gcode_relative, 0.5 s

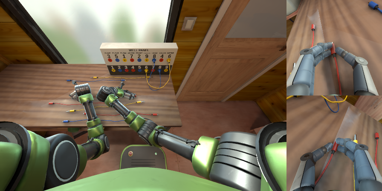R 524 82 16, 16 -82 -55, -83 -42 38, 8, tips 0 -12 143, 12 12 145, -12 15 145. L 523 543 16, 0 84 -54, 89 -25 -38, 8, tips 0 11 143, 12 -13 145, -12 -15 146. Base. Head 0 56. Camera 103 2 639, 56 0 -83, 0 -100 0

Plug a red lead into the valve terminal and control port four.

T1 G91 G1 X0.0 Y0.0 Z0.0 A0.0 B0.0 C0.0 S28.9
T1 M100 (thumb) 0.0 -7.2 2.6
T1 M100 (middle) 0.0 0.0 0.9
T2 G91 G1 X0.0 Y0.0 Z0.0 A0.0 B0.0 C0.0 S0.0
T2 M100 (thumb) 0.0 -25.3 -6.6
T2 M100 (index) 0.0 -6.0 -0.3
T2 M100 (middle) 0.0 16.8 -4.3
